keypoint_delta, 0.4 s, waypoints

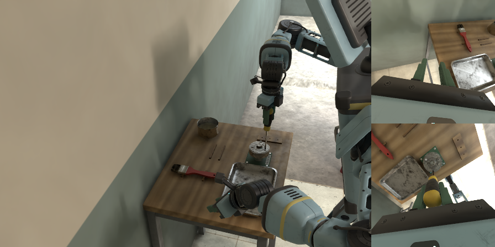R 265 825 1176, 0 100 0, 65 0 76, 29. L 36 874 798, -51 71 49, 69 -1 72, 31. Base. Camera 1053, -4 57 82, 100 7 0

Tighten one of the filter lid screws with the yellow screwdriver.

R497501499511500533488500468 L500500500 B500500500
